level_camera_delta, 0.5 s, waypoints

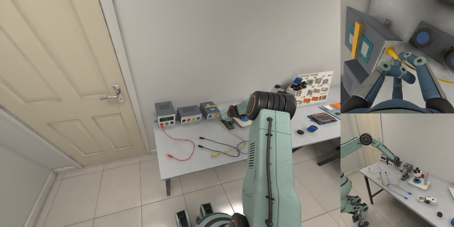R 405 683 653, -13 82 56, 17 57 -80, 18, tips 0 29 101, 9 6 148, -9 6 148. Base. Camera 1498, 0 70 71, 100 0 0

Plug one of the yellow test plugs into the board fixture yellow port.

R500500501501500500485t500499500i497495497m505494497 B500500500
